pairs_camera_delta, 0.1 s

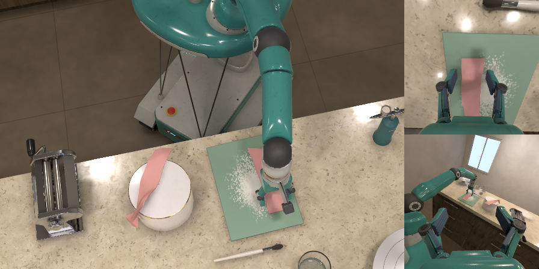R -209 -496 1583, 60 74 -31, -76 40 -51, 96. L 195 169 1580, 8 54 84, -97 22 -5, 61. Camera 2448, -5 -43 -90

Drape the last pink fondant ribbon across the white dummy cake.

R: position x=+0 y=-1 z=+0 rotation rx=-0.1 ry=+0.0 rz=+0.0 | L: position x=+0 y=+1 z=+2 rotation rx=+0.3 ry=+0.2 rz=-0.1
